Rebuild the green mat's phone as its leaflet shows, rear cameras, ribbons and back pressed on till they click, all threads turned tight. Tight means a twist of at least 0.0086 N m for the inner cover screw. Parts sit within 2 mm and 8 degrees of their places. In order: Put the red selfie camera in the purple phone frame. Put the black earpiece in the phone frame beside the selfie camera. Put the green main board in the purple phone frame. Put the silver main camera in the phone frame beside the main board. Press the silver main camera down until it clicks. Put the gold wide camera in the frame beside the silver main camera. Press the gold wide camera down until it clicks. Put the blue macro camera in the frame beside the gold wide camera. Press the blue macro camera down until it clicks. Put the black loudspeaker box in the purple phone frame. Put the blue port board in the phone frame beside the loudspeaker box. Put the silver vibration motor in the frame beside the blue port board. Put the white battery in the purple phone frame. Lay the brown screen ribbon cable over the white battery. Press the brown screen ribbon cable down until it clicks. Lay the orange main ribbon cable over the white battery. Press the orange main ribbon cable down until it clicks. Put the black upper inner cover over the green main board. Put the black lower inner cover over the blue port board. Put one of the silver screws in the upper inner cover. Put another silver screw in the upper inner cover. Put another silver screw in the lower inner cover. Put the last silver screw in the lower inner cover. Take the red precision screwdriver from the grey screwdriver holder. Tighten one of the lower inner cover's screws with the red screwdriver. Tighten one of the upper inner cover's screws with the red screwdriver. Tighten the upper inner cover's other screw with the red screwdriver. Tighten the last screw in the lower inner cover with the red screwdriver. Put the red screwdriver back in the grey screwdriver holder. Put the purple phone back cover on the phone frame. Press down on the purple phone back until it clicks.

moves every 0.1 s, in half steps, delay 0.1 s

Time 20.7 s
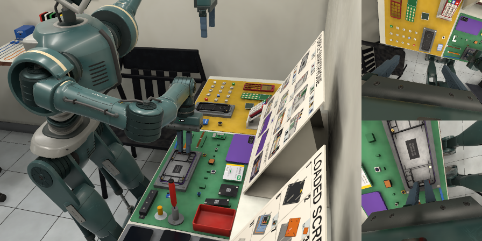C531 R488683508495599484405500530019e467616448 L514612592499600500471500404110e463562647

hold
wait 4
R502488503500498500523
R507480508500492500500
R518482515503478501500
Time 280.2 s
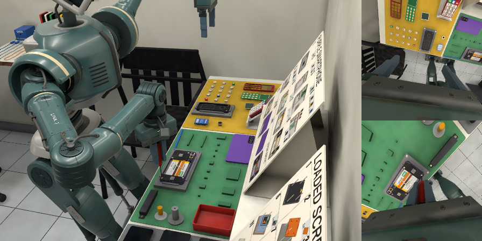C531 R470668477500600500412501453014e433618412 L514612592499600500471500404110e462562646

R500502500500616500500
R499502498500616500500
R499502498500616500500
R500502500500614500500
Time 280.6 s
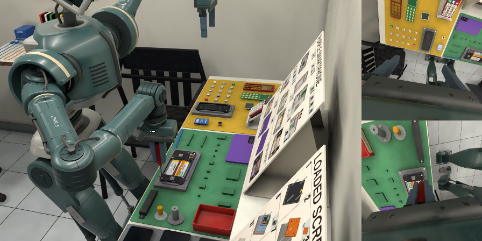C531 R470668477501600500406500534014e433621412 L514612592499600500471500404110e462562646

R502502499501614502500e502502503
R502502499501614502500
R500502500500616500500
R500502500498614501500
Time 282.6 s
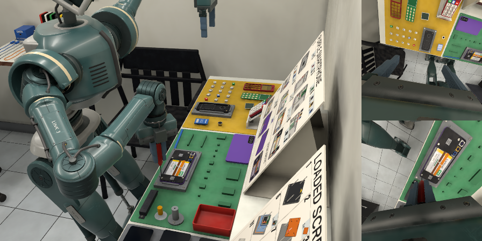C531 R470667477500600500587500549014e433626414 L514612592499600500471500404110e462562646

R500500500500388500500
R500500500500388500500
R500500500502386499500
R500500500501388497500
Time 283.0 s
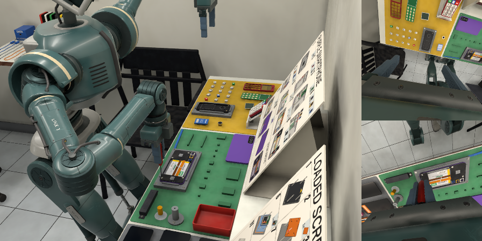C531 R470667477500600500522500597014e433624413 L514612592499600500471500404110e462562646

R500500500499386498500
R500500500499388498500
R500500500500386500500
R500500500500386500500e500486496
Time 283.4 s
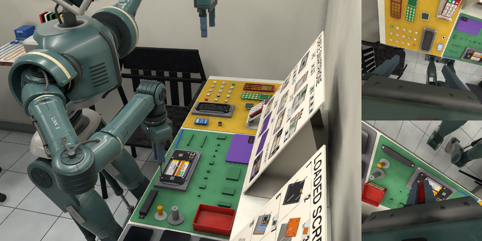C531 R470667477501600500443500582014e433622413 L514612592499600500471500404110e462562646

R500500500500388500500
R500498500500388500500
R500500500500386500500
R500500500500388500500
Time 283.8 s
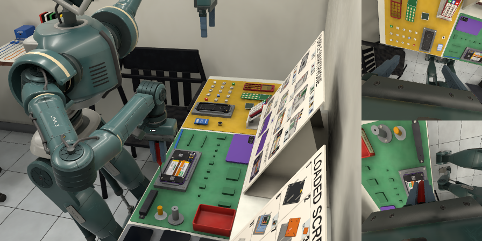C531 R470667477500600500401500513014e433620412 L514612592499600500471500404110e462562646

R500500500500388500500
R500500500500386500500
R500500500500388500500
R500500500499388498500e501486497
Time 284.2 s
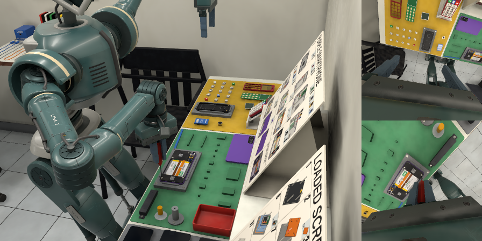C531 R470667477500600500423500436014e433619412 L514612592499600500471500404110e462562646

R500498500499388498500
R500498500500386500500
R500500500500386500500
R502500499500388500500
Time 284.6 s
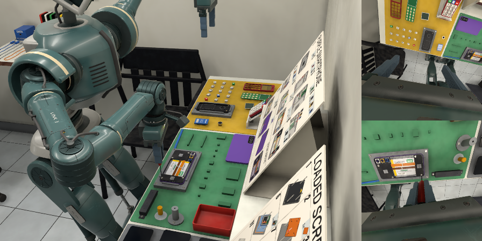C531 R470667477500600500496500400014e434617412 L514612592499600500471500404110e462562646

R500500500500388500500
R500502500500396500500
R500506500499432498500
R500510500
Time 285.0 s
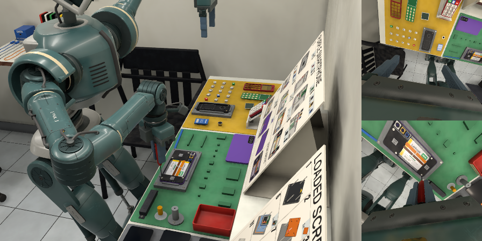C531 R470667477500600500569500428014e434616412 L514612592499600500471500404110e462562646

R498508501500496500500
hold
hold
R500504500
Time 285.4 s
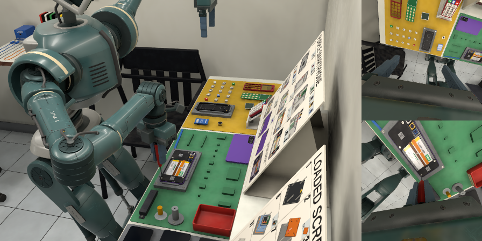C531 R470668477501600500577499437014e434616412 L514612592499600500471500404110e462562646

hold
R500502500
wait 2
R498502501500546500500
R498502501500592500500
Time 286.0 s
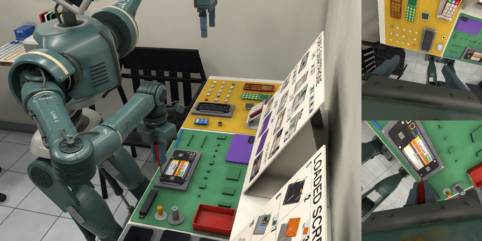C531 R470668477500600500575500434014e434616412 L514612592499600500471500404110e462562646

R500502500501610502500e499502498
R500502500503610501500
R500502500502612499500
R500502500500612500500
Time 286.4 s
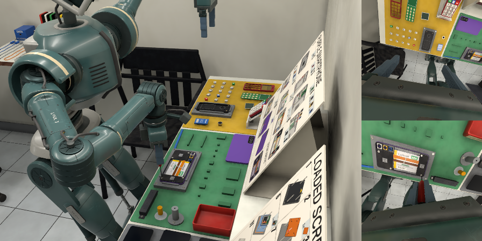C531 R470668477500600500507500400014e433617412 L514612592499600500471500404110e462563646

R500502500501612502500
R500502500500612500500
R500502500500612500500
R500502500500612500500
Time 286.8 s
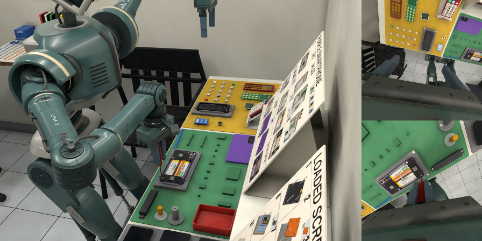C531 R470668477500600500432500427014e433619412 L514612592499600500471500404110e462562646

R500502500500612500500e496506498
R500502500500612500500
R502502499500612500500
R502502499500610500500
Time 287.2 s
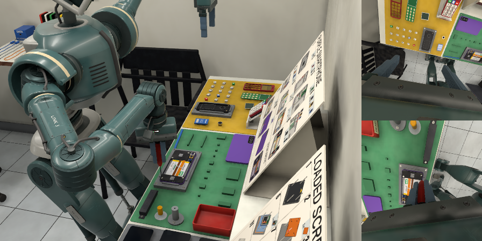C531 R470668477500600500400500500014e433620412 L514612592499600500471500404110e462562646

R500502500500610500500
R500502500500610500500e497506499
R500502500500608500500
R500502500500606500500
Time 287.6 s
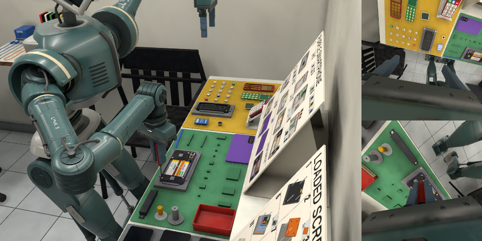C531 R470668477500600500431500572014e433622413 L514612592499600500471500404110e462562646

R500502500500588500500
R500500500500566500500
R500500500498556501500
R500500500498554501500
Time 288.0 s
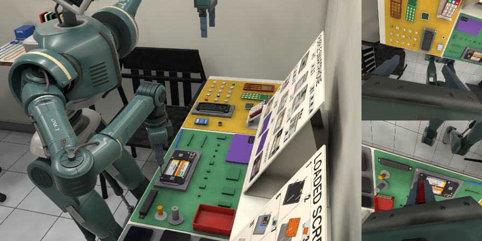C531 R470668477501600501484500599014e432624413 L514612592499600500471500404110e462562646

R500500500500554500500
R500500500500552500500
R500500500500552500500e498500497
R500500500501552502500
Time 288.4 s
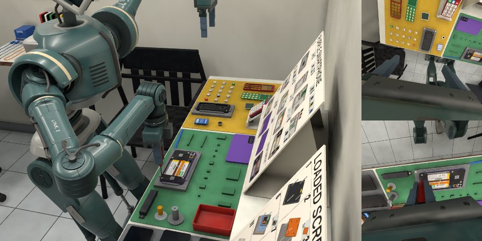C531 R470668477501600500523500597014e432625413 L514612592499600500471500404110e462562646

R500500500501554502500
R500500500500554500500
R500502500500552500500
R500500500500552500500
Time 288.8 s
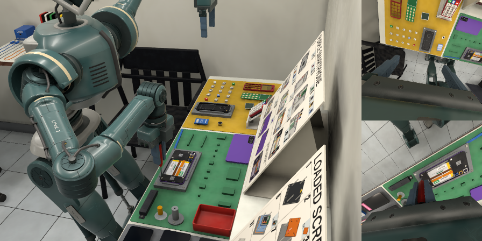C531 R470668477501600500559499581014e432626413 L514612592499600500471500404110e462562646

R500500500500554500500
R500500500500554500500
R500500500500554500500
R500502500501552502500
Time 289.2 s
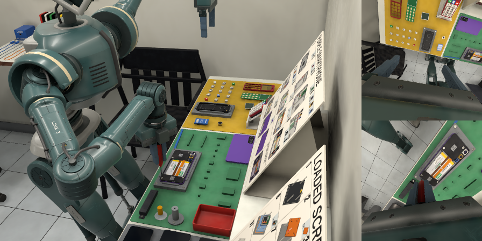C531 R470668477501600500585499552014e432627414 L514612592499600500471500404110e462562646

R500502500501552502500
R500500500500554500500
R500500500498554501500e502500499
R500500500500554500500
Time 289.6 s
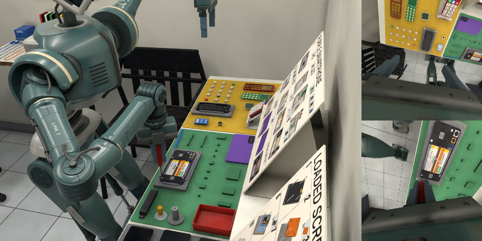C531 R470668477501600500599499515014e432629414 L514612592499600500471500404110e462562646

R500500500500554500500
R500500500500550500500
R500500500500532500500
hold
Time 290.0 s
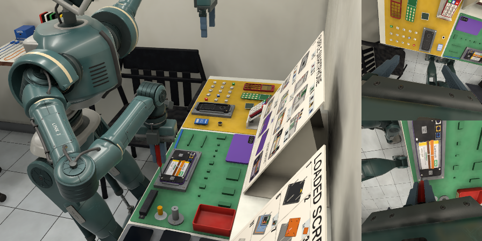C531 R470668477500600500598500478014e432629414 L514612592499600500471500404110e462562646

hold
R500494500
R500488500500492500500
R500490500500454500500
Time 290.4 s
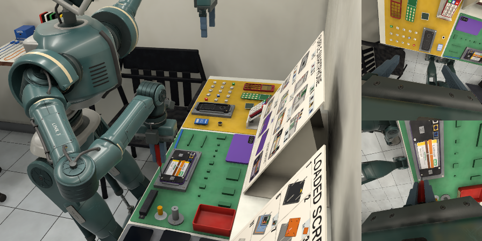C531 R470667477501600500597499477014e432629414 L514612592499600500471500404110e462562646

R500496500500412500500
R500500500500392500500
R500500500500388500500
R500500500499388498500
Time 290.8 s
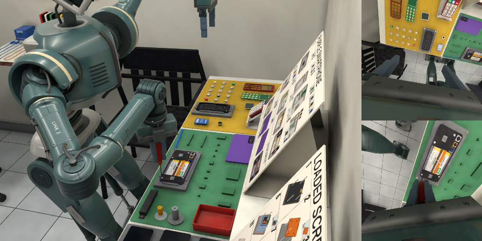C531 R470667477500600500592500539014e432627414 L514612592499600500471500404110e462562646

R500500500499388498500
R500500500500386500500
R500500500500386500500e502482496
R500500500500386500500
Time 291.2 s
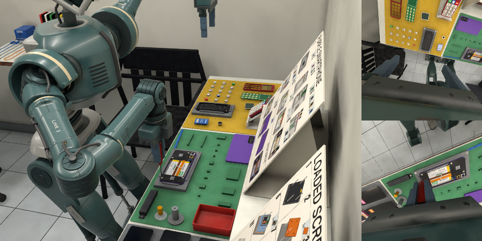C531 R470667477500600500534500594014e433626414 L514612592499600500471500404110e462562646

R500498500500386500500
R500500500502386499500
R500500500502394499500
R500500500499434498500
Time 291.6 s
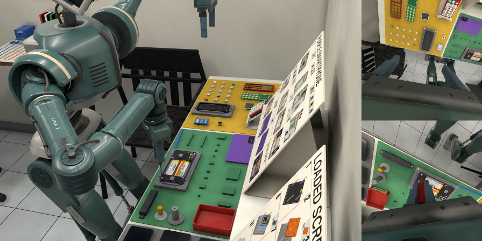C531 R470667477500600501453499588014e433623413 L514612592499600500471500404110e462562646

hold
R500500500500496500500
hold
hold
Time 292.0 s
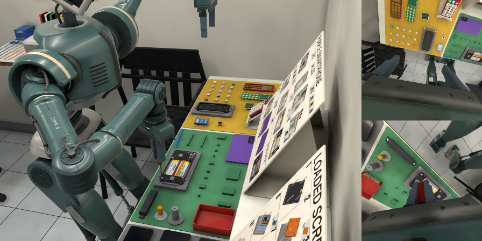C531 R470667477500600500437500577014e433622413 L514612592499600500471500404110e462562646

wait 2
R500504500
R500510500
R500510500498500501500
R501506502
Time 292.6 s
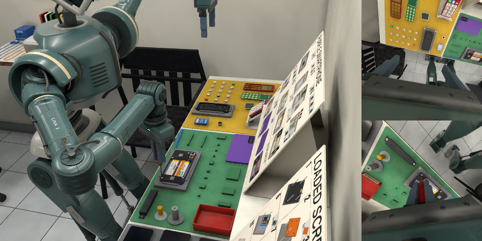C531 R470668477500600500437500577014e433623413 L514612592499600500471500404110e462562646

R501504502
hold
hold
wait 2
R500502500500522500500
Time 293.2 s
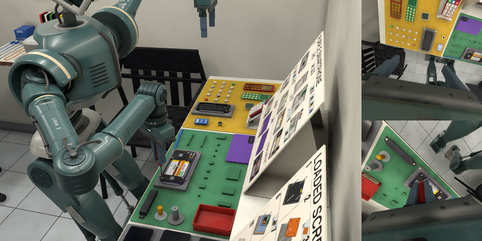C531 R470668477500600500437500577014e433623413 L514612592499600500471500404110e462562646

R500502500500546500500
R500502500500556500500
R500502500500556500500
R500502500500558500500
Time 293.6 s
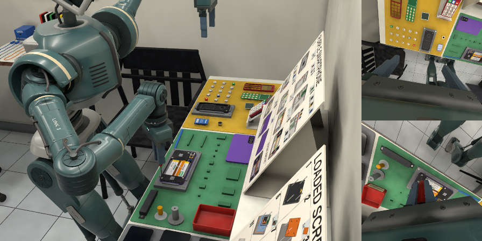C531 R470668477500600500459500591014e433624413 L514612592499600500471500404110e462562646

R500502500500558500500
R500502500500556500500
R500502500500556500500
R500502500500556500500
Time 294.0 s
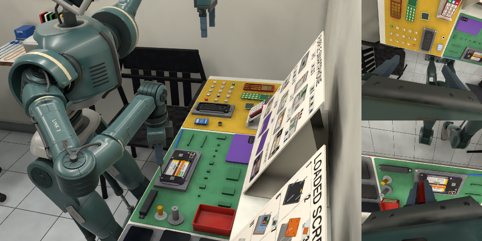C531 R470668477500600500499500600014e433625414 L514612592499600500471500404110e462562646

R500502500500558500500
R500502500500556500500e500500500
R500502500500556500500
R500502500500556500500
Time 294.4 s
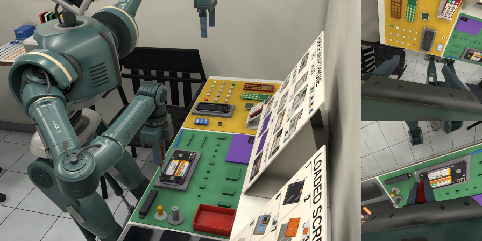C531 R470668477500600500540500592014e433626414 L514612592499600500471500404110e462563646

R500502500500556500500
R500502500500556500500
R500502500500558500500
R500502500500558500500
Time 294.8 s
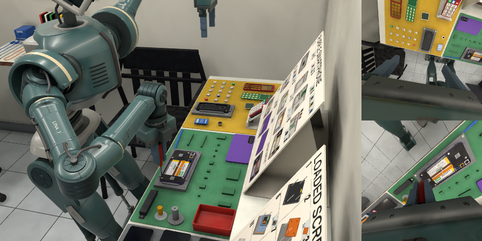C531 R470668477500600500573500568014e433627414 L514612592499600500471500404110e462563646

R500502500500554500500
R500502500500542500500
R500502500500528500500
R500500500500494500500
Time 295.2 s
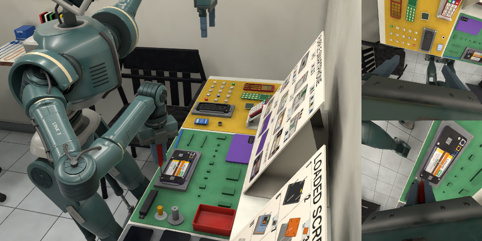C531 R470668477500600500593500536014e433629414 L514612592499600500471500404110e462563646

hold
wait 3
R500502500
R500504500
R500504500500508500500
